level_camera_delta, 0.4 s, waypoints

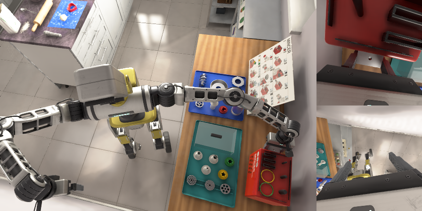R -431 815 31, 0 100 0, -99 0 -14, 110. L 494 1107 232, -7 97 -24, -96 0 29, 58. Base. Camera 2076, -8 90 42, 100 9 0

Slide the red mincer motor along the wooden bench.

R499501499500500500500 L483499494499484500490 B499500500
